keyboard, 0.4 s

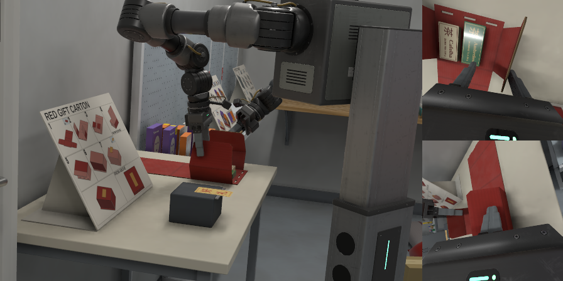R 83 406 2094, -66 65 -37, 17 62 77, 0. L 6 406 1896, 17 99 3, -23 7 -97, 70. Base. Camera 506, 1 20 98, 100 -7 0

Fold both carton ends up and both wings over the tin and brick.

R> a2 f2 s16 i5 e3 j3 L> d5 r5 w28 i5 e1 l5 z29
